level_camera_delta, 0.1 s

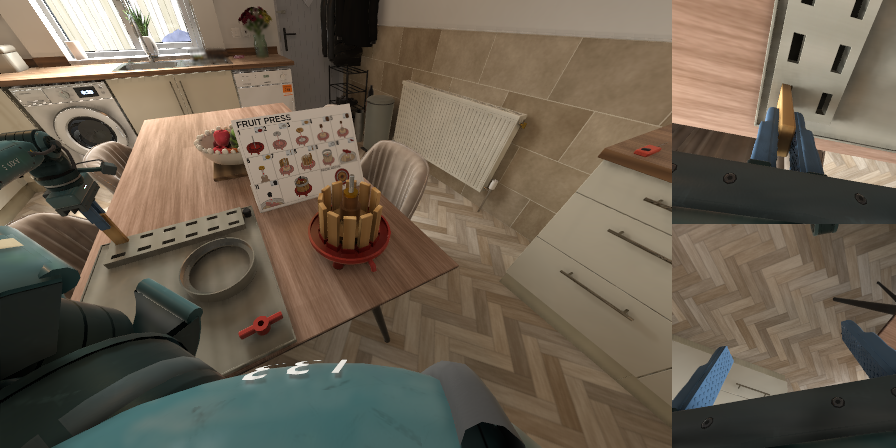R 447 163 33, 0 100 0, -90 0 43, 110. L -616 404 436, 0 100 0, 43 0 -90, 11. Base. Head 26 43. Camera 506, 0 68 73, 100 0 0

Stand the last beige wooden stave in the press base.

L500494500500500500489 B500500500 E499500
